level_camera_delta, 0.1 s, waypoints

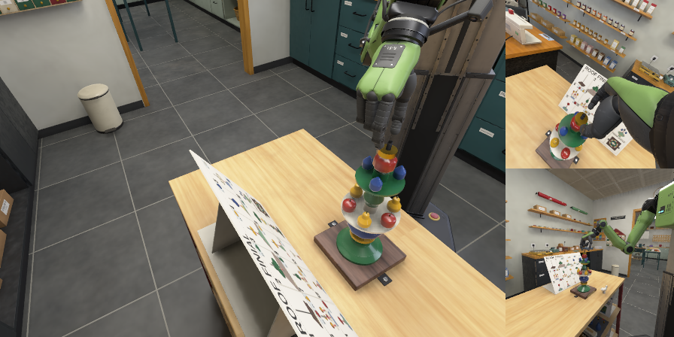R 200 293 385, 12 98 -15, -73 -2 -68, 22, tips 15 21 124, 15 73 125, 7 44 74, -10 40 66. Camera 1403, -5 67 74, 100 8 0

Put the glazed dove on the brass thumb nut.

R502533558481517496501t500500500i500500500m500500500r500500499
